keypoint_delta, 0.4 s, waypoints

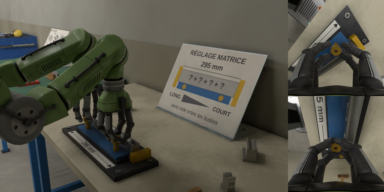R -86 368 783, 0 100 0, 80 0 60, 0, tips 20 -8 148, 18 1 145, -18 12 148, -18 4 143. L -199 362 948, 0 100 0, 16 0 99, 25, tips 18 20 147, 18 -20 147, -18 -21 147, -18 20 147. Base. Camera 441, 0 29 96, 100 1 0

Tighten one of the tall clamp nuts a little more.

R501499499500500499496500504t499519492i500485491m500475488r500512492 L499500500500500496501500505t500499500i500501500m500501500r500500500 B500500500
